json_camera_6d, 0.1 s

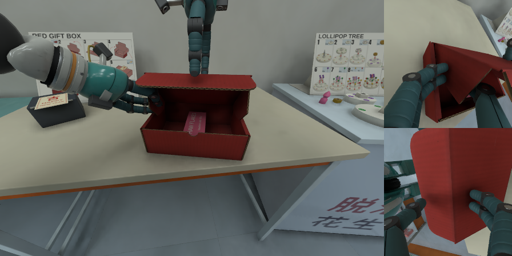R 11 -108 247, -4 97 24, 13 -23 96, 74, tips 0 -47 145, 12 45 147, -12 45 147. L -95 -61 321, 53 13 84, 84 -21 -50, 1, tips 0 10 146, 12 -7 146, -12 -9 147. Base. Head 0 35. Camera 243, 0 -82 -57
{"right": {"position": [0.011, -0.108, 0.247], "rotation": [-0.992, -0.064, 0.113, 0.125, -0.235, 0.964], "gripper": 0.074, "thumb": [0.000, -0.047, 0.145], "index": [0.012, 0.045, 0.147], "middle": [-0.012, 0.045, 0.147]}, "left": {"position": [-0.095, -0.061, 0.321], "rotation": [-0.109, -0.969, 0.220, 0.839, -0.208, -0.502], "gripper": 0.001, "thumb": [0.000, 0.010, 0.146], "index": [0.012, -0.007, 0.146], "middle": [-0.012, -0.009, 0.147]}, "base": [0.000, 0.000, 0.000], "head": [-0.001, 0.610]}

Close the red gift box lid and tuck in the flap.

{"right": {"position": [0.011, -0.107, 0.247], "rotation": [-0.991, -0.067, 0.114, 0.127, -0.233, 0.964], "gripper": 0.075, "thumb": [0.000, -0.046, 0.145], "index": [0.012, 0.045, 0.147], "middle": [-0.012, 0.045, 0.147]}, "left": {"position": [-0.095, -0.058, 0.323], "rotation": [-0.106, -0.967, 0.230, 0.835, -0.212, -0.507], "gripper": 0.000, "thumb": [0.000, -0.002, 0.141], "index": [0.012, -0.004, 0.145], "middle": [-0.012, 0.004, 0.141]}, "base": [0.000, 0.000, 0.000], "head": [-0.001, 0.610]}
